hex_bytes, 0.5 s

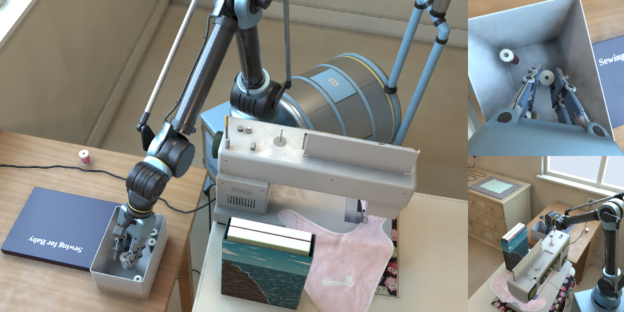R -249 1271 657, -27 91 -32, -76 1 65, 27. Camera 1301, 2 78 62, 100 -3 0

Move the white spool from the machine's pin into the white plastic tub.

7ED804820800800800E0C
